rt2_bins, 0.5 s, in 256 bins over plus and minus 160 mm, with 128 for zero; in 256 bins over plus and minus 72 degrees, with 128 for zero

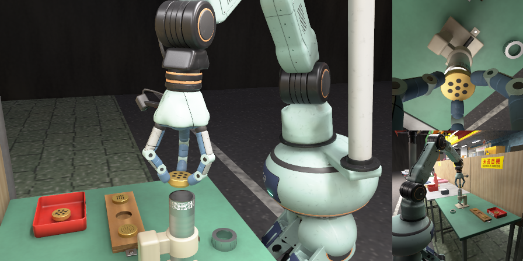R 349 412 240, 4 5 -100, -93 -35 -6, 37, tips 0 -26 145, 23 13 144, -23 13 145. Base. Camera 371 971 498, -8 -95 -30, -100 8 1

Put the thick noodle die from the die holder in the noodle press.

0 125 133 123 123 133 129 215 128 128 128 128 129 129 128 128 128 128 128 128
